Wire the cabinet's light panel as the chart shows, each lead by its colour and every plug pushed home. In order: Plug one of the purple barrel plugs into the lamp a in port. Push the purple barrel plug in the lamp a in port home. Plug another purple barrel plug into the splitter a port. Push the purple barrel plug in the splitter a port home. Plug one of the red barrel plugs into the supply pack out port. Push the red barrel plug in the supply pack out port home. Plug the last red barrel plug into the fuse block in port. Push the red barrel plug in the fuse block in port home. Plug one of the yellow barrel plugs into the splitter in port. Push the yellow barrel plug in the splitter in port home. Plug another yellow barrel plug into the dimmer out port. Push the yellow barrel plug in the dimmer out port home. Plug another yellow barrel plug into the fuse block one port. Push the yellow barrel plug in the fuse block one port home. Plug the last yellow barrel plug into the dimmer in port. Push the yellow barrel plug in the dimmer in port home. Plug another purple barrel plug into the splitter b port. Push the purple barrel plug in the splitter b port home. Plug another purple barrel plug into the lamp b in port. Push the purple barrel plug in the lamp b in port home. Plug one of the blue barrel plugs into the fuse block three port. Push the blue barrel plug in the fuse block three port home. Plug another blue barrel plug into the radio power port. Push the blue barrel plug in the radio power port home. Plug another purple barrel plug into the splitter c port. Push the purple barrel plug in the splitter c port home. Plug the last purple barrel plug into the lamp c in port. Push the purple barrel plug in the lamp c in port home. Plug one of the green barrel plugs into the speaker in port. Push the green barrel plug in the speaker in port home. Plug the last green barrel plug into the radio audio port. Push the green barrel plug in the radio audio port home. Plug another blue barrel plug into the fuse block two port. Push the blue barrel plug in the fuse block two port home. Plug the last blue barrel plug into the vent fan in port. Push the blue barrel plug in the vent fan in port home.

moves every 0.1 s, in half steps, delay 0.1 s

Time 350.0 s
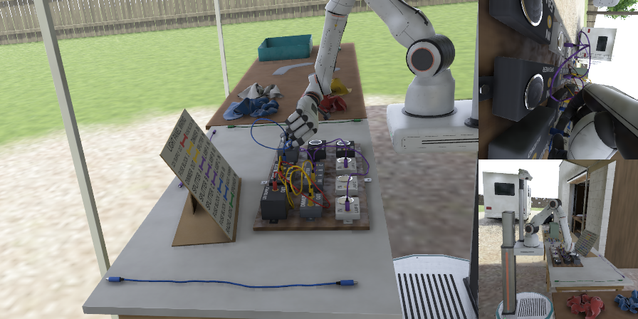C521 R525653674419555479525499403000t524553653i526580656m509564589r486561579l469559572e596520692

Rt501501499i501499498m500497510r500498505l501498505
Rt500494501i499507500m500500511r500497511l502496509
Rt500493501i499508500m500499508r500498507l501497509
Rt500492502i498507501
Rt500496501i499503501m500500503r500500503
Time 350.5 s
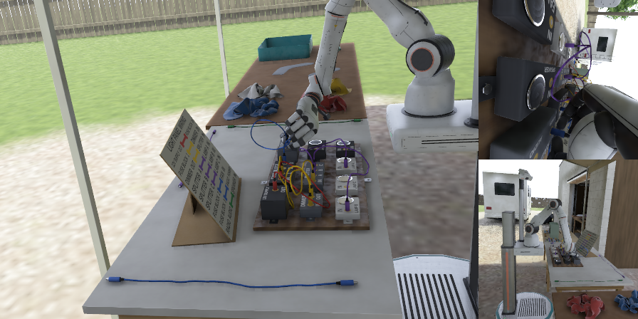C521 R525654674419554479525500403006t524547654i525587656m509562600r486558589l470555582e596520692

Rt500499500i500500501m500500503l500500502
R503496500t500499500i500501500m500500503r500500503
R508492501499500496500m500500503r500500503
R515488504501500492500t500499500
R525480507505500486500
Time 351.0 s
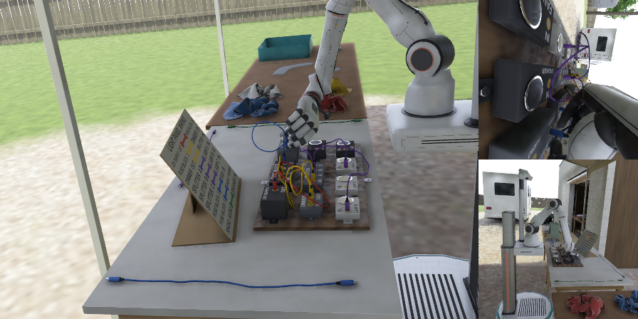C521 R525653675419555479525499403010t524544655i525590657m509562604r486557593l469555584e597520692

R534474510507498482500
R542476514510498483500
R546480519515496487500
R550490521524492495500
R554498523528490502500
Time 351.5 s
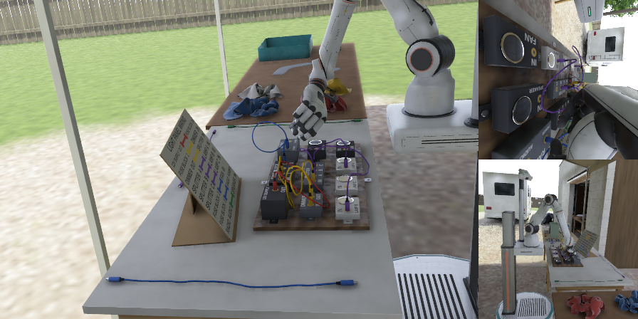C521 R537648679428568484528506404011t524544655i525590657m509562605r486557594l469555584e606511685

R553508521527490503500
R543516518521490502500
R531526509516492501500
R520532497
R507528482503498498500
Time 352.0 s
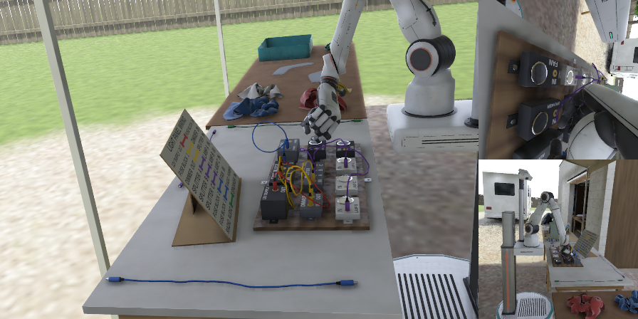C521 R548653683427568491535525410011t524544655i525590657m509562605r486557594l469555584e613506682

R498520474
R495512466
R496504464500500500500
R495502466
R493506470
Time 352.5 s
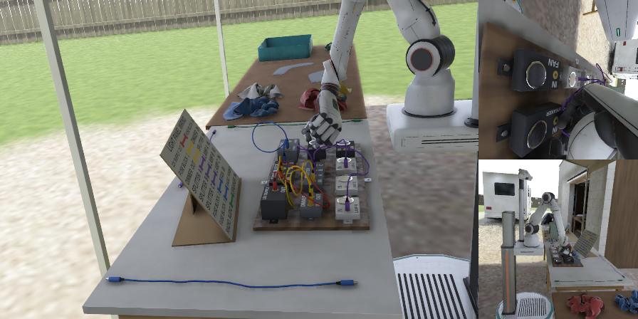C521 R547657676428569491535526410010t524544655i525589656m509562605r486557594l469555584e610507681

R495510476
R495508484
R497500490
R500490493
R499478496
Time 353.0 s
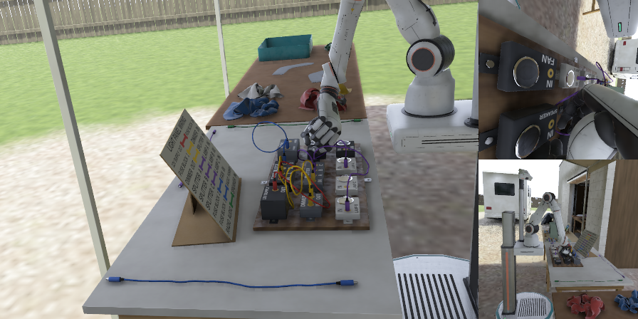C521 R546658671428569491535526410010t524544655i525589656m509562605r486557594l469555584e608507679

R502468499
R503464500
R503466500
R500472500
R500480500
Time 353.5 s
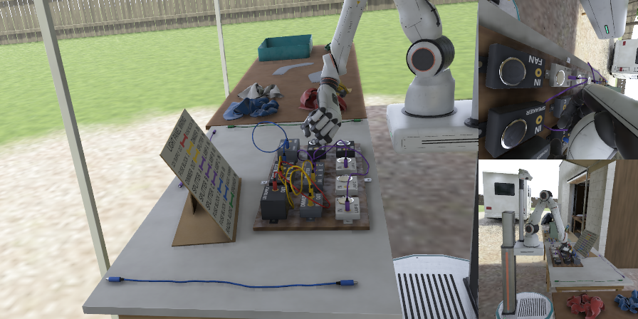C521 R546650671428569491535526410011t524544655i525590657m509562605r486557594l469555584e614502673

R500490500
hold
hold
hold
hold
R500484500
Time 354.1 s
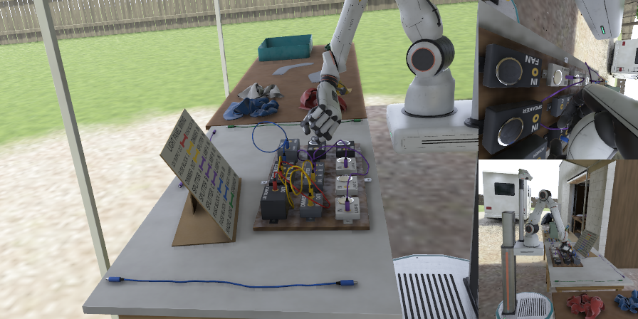C521 R546647671428568491536526410011t524544655i525590657m509562605r486557594l469555584e616501672

R500466500
R500444500498502501500
R500426500
R500416500500500500500
R500422500
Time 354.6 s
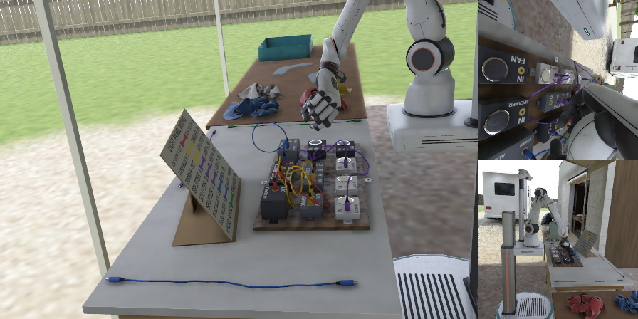C521 R546634671427568492535526410011t524544655i525590657m509562605r486557594l469555584e625498665

R500438500
R500458500500498500500
R500480500
hold
hold
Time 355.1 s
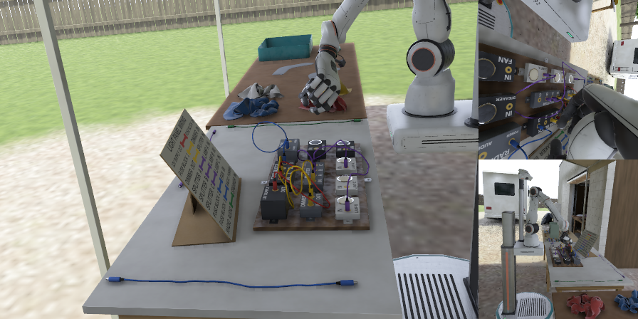C521 R546622670428568491535526410011t524544655i525590657m509562605r486557594l469555584e635495656

R500500500500500500500
hold
B500497500
B501486501
B501471501
B501457502
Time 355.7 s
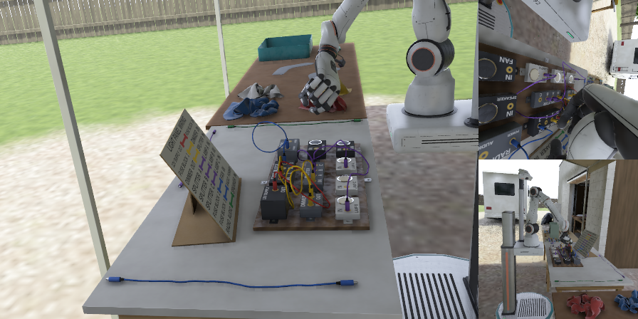C521 R546622671428569491535526410011t524544655i525590657m509562605r486557594l469555584e635495658

B502448503
B502444503
B502443503
B502447502
B502457502
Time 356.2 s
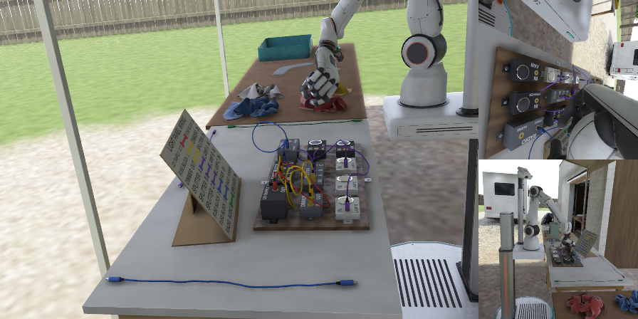C521 R549622696428568491536526411011t524544655i525590657m509562605r486557594l469555584e639495685

B501470502
B500485501
hold
hold
hold
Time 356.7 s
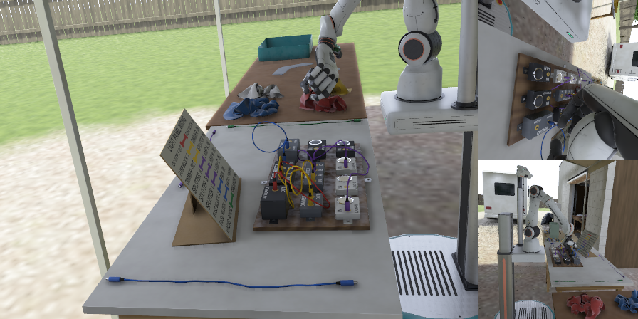C521 R552622712428568490537526411011t524544655i525590657m509562605r486557594l469555584e641495699

hold
hold
hold
R496500505502496503500
R490502510506490508500
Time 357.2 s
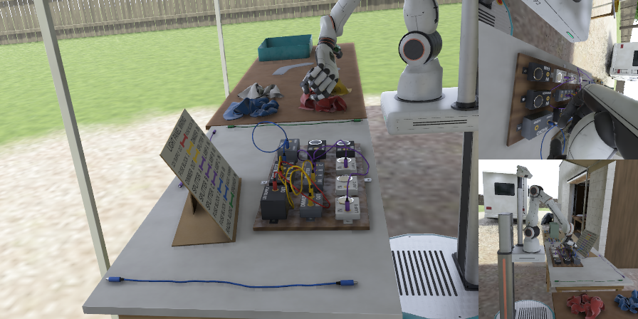C521 R552622712428568490537526411011t524544655i525590657m509562605r486557594l469555584e641495699

R481504519512484513500
R473506524515480517500
R470508527517476520500
R468508528519474519500
R470508527519474519500
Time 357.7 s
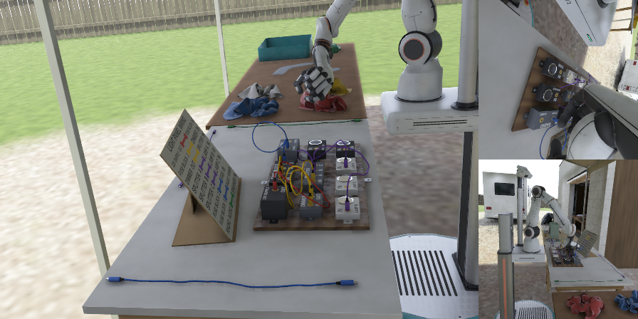C521 R546623717421560485546541421011t524544655i525590657m509562605r486557594l469555584e636496703

R470508527517474520500
R471508528518474521500
R470508530520474520500
R468506528519476519500
R470506527519476519500
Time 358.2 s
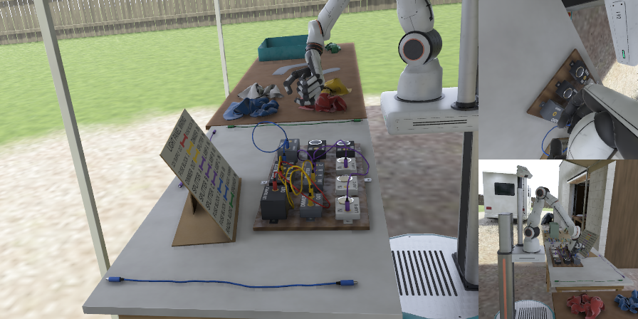C521 R537625724417548473554562444011t524544655i525590657m509562605r486557594l469555584e629498709

R471508528519474519500
R471508528519474519500
R468506528519476519500
R468506528520474517500
R470506527520474517500
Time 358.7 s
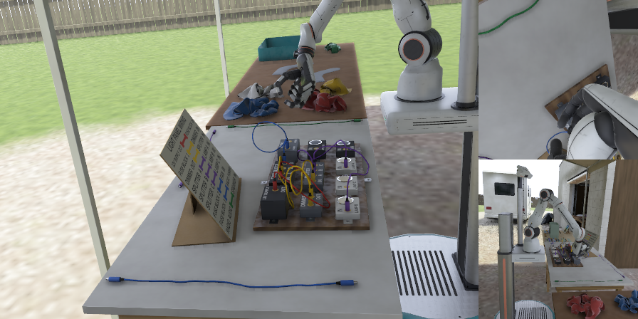C521 R529627730417540460554578467011t524544655i525590657m509562605r486557594l469555584e622502715

R470506527519476519500
R470508527519476519500
R470506527520474517500
R470506527520474517500
R470506527520474517500
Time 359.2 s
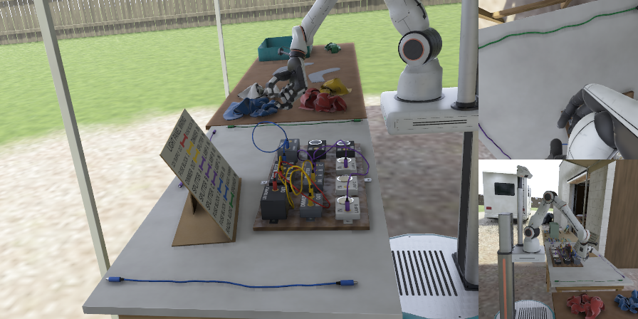C521 R520629738424534445543590498011t524544655i525590657m509562605r486557594l469555584e615506721

R472506526520474517500
R472506526522474516500
R470506527522474516500
R470506524519476516500
R470506527521474515500
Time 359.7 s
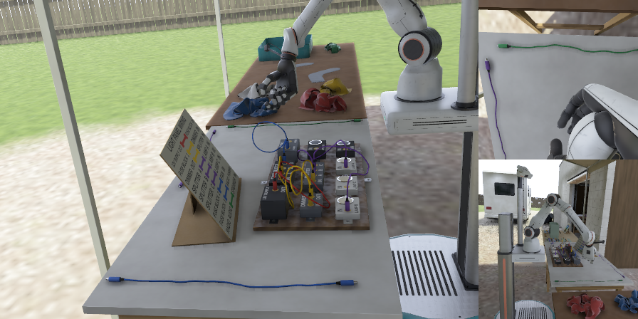C521 R512631744435535432525594525011t524544655i525590657m509562605r486557594l469555584e609511726

R472506526521474515500
R472504523522476516500
R472506523522476516500
R470504524521474515500
R470506524521474515500
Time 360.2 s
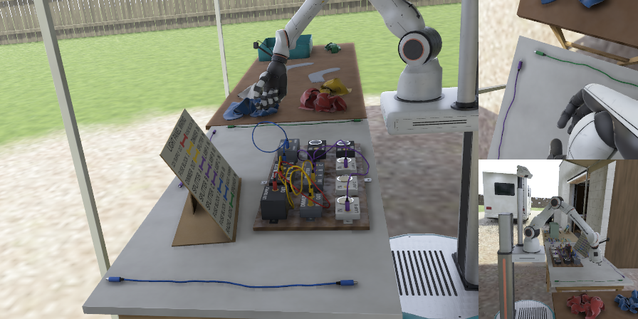C521 R504633751449541424502589546011t524544655i525590657m509562605r486557594l469555584e604516730

R472506523522474513500
R471504521523474515500
R469504522523474515500
R471506521522474513500
R471504521522476513500
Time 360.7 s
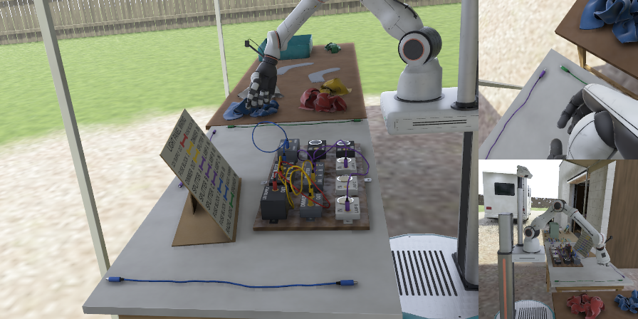C521 R496636758464551422477576560011t524544655i525590657m509562605r486557594l469555584e599522733

R471504521524474512500
R473506520524474512500
R473506520524474512500
R473506520524474512500
R473504520524476512500
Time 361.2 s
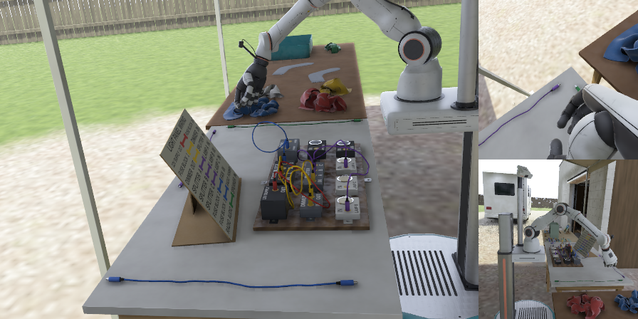C521 R489639764478564427452558566011t524544655i525590657m509562605r486557594l469555584e594528736

R473506520523476511500
R470506520524474512500
R471508518525474511500
R473506517525474511500
R473506517524474510500
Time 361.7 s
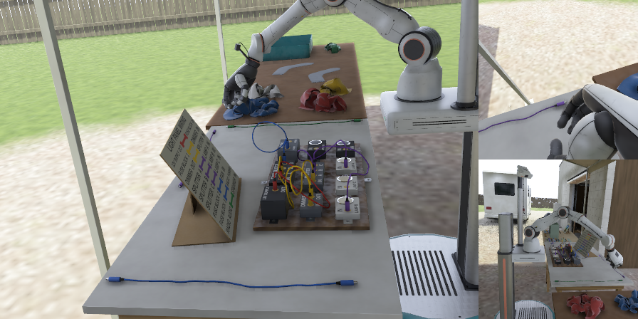C521 R481642771489578438431538561011t524544655i525590657m509562605r486557594l469555584e589535737

R471506518524476510500
R471508518524476510500
R476508518524474510500
R474508519526474508500
R473508517526474508500
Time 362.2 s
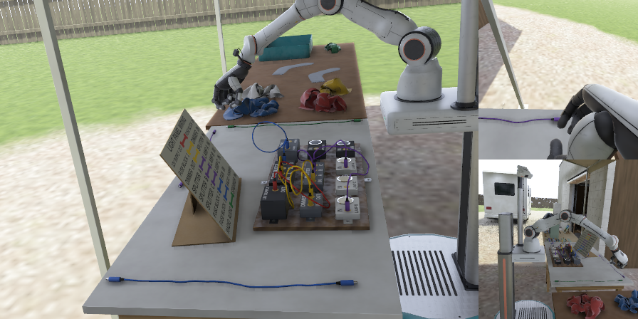C521 R474645777496590456414519548011t524544655i525590657m509562605r486557594l469555584e585542739

R473508514526476508500
R475510516526476508500
R476514515525476507500
R478522514524476505500
R481532511519480506500
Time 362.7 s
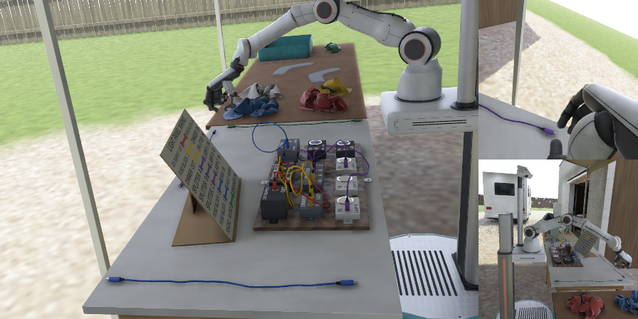C521 R466649783499598478404505527011t524544655i525590657m509562605r486557594l469555584e581549739

R485540511515486504500
R492536506508494501500
R497526502
R500514500
hold
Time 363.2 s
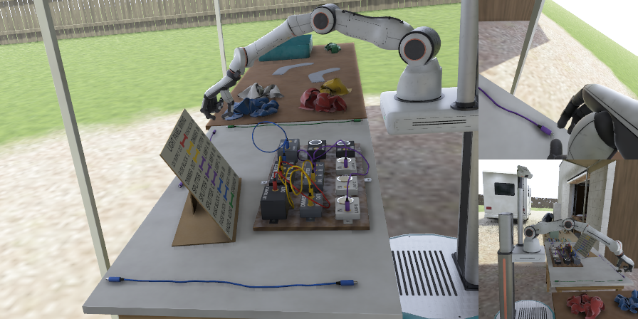C521 R463658787499599489401501516011t524544655i525590657m509562605r486557594l469555584e578558740

hold
hold
R490518497
R479536495500500503500
R475548493
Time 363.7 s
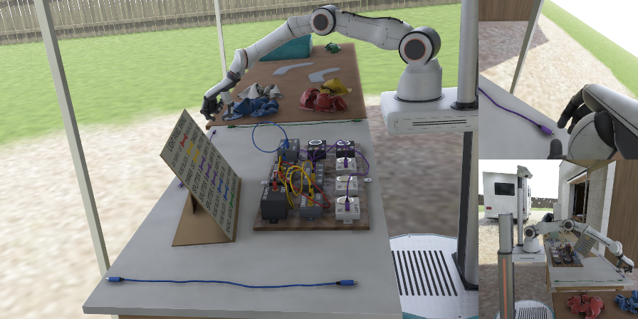C521 R461660787498599490401500517011t524544655i525590657m509562605r486557594l469555584e577560740

R478542497
R486530498
R494518499
R498508501
R500508500
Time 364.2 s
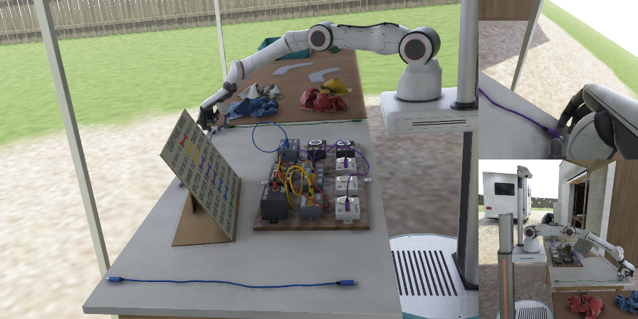C521 R456670786498599489401500516011t524544655i525590657m509562605r486557594l469555584e574573740

R500504500
hold
hold
hold
R502500499
R502502499
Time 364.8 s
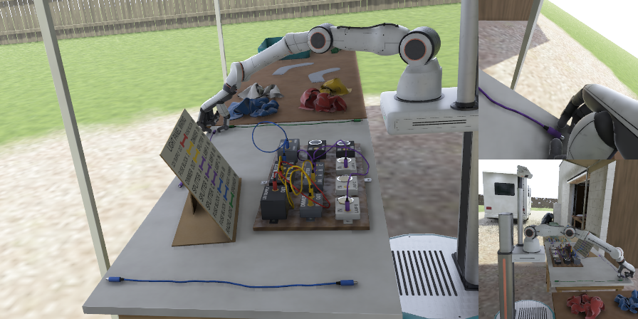C521 R456672786498599489401499517011t524544655i525590657m509562605r486557594l469555584e574575740

hold
hold
Rt500505500i500495500
hold
hold
R503500498t500503500i500495500
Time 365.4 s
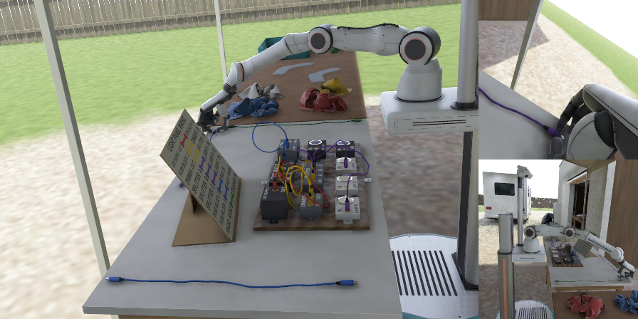C521 R456672786497599489401499517005t524547654i525586657m509562605r486557594l469555584e574575740

hold
Ri500495500
Rt500503500i500495500
Rt500503500
Rt500500499i500499499
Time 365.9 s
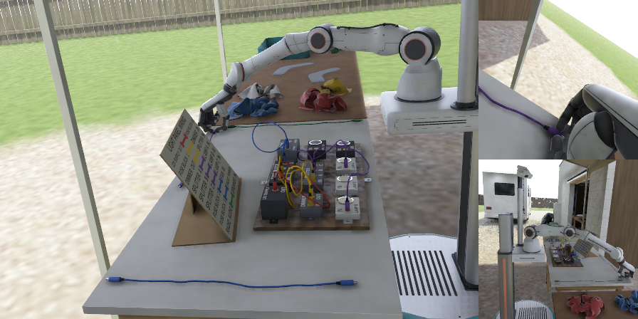C521 R456672786497599489401499517000t524550654i526581657m509562605r486557594l469555584e574575740

Rt501504497i501496497m500500498r500500497l501501498
Rt502507496i502492495m500499495r500500496l501501496
Rt502509497i502491496r500500496
Rt501509497m500500495r500500496l501501496
Rm500500495r500500496l501501497
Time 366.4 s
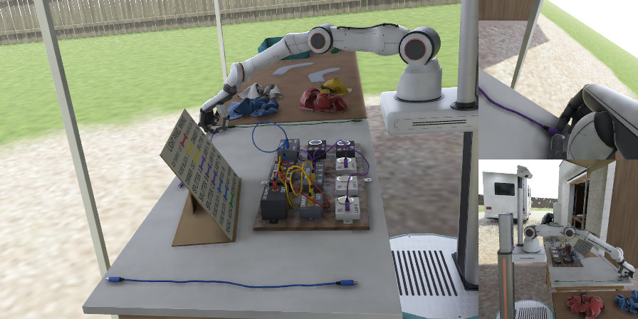C521 R456672786497599489401499517000t525552653i527579655m509561601r486557590l470556581e574575740

Rt501509497i501491496r500500496l501501497
Rm500500496r500501496l500501497
R502496499m500500496r500501496l500501497
R502492499
R502488499m500501496r499501496l500501497
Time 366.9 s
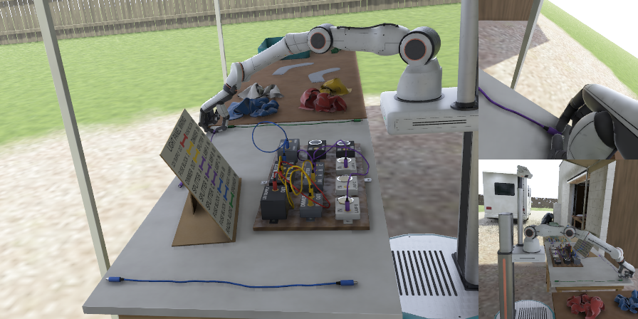C521 R456672786498599489401499517000t524552654i526579656m509561594r486558584l470558576e574575740

R502482499
R503476500
R504472505m500502498r500502498l500501499
R503470508
R503474508
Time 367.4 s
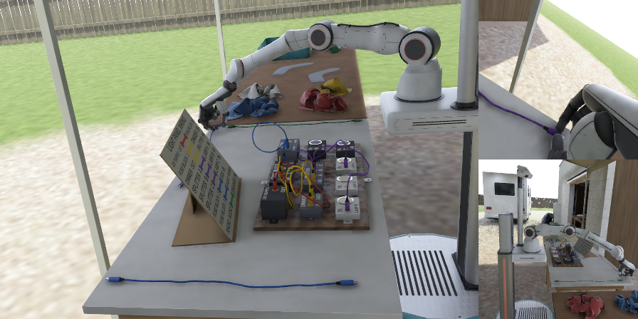C521 R456668787497599489401499517000t524552654i526579656m509563590r486559581l469559573e574572740

R504478505
hold
hold
R502498499
hold
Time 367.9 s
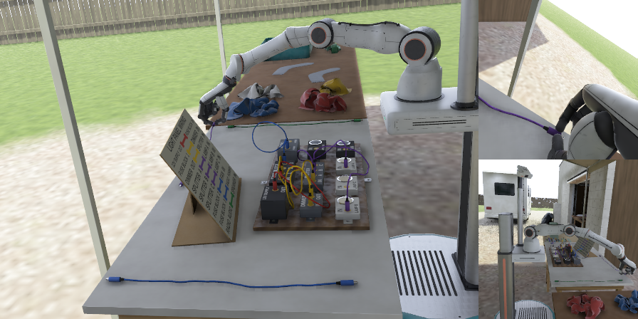C521 R457664788497599489401499517000t524552654i526579656m509564589r486560580l469560572e575571741

hold
hold
R504490509498508501500
R508478524497514502500
R512464543496522505500
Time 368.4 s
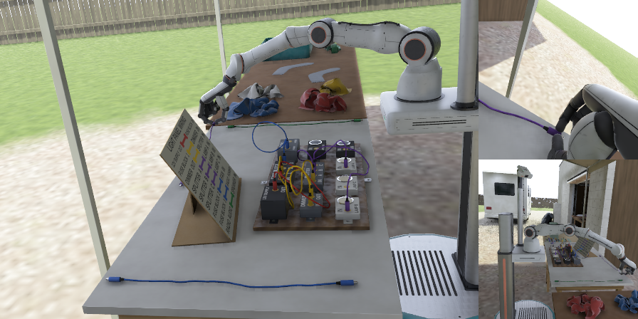C521 R457663790497599488402499520000t524552654i526579656m509564589r486560580l469560572e575570741

R517456554495528506500
R527452554495532506500
R537456544492532503500
R547466523490530500500
R556482502489524495500
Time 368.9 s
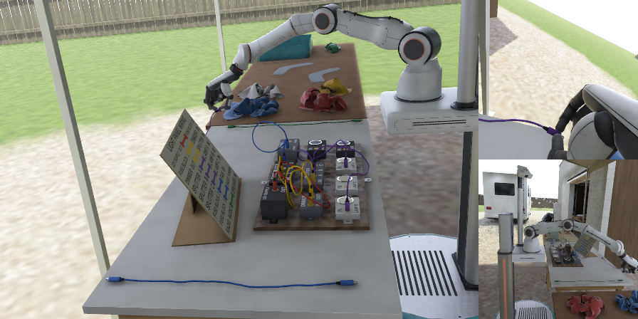C521 R462653802489598484410497544000t524552654i526579656m509564589r486560580l469560572e580558744

R560496481488522494500
R561504468487522492500
R563508461487522492500
R565510457487522492500
R569510455485522493500
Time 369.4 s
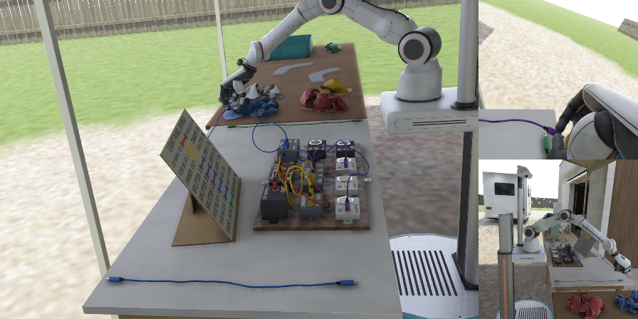C521 R479652796487596475424507565000t524552654i526579656m509564589r486560580l469560572e587541740

R569512455487522492500
R573514451489522491500
R574512449490520493500
R575512447495516494500
R574512449504508495500
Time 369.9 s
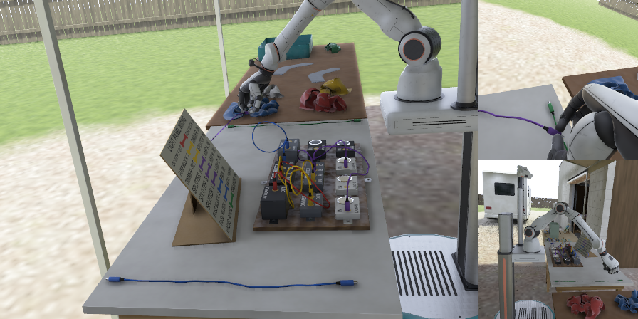C521 R498655784484593468441517579000t524552654i526579656m509564589r486560580l469560572e594526734

R572512450511500495500
R569512452515494494500
R553510461514490495500
R538508470512490496500
R533508478509490496500
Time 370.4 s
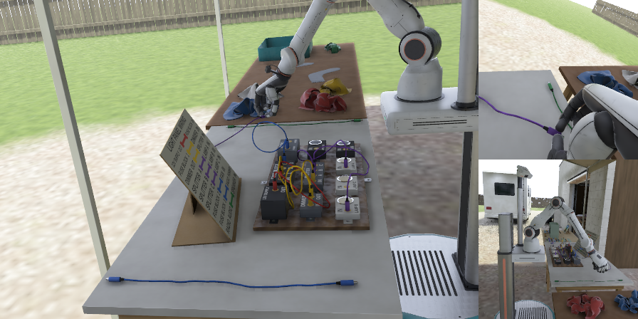C521 R514658773487597479440510580000t524552654i526579656m509564589r486560580l469560572e601516726

R535506480509492496500
R540508473512492496500
R548512465515490497500
R551522465513492498500
R545528470509494499500
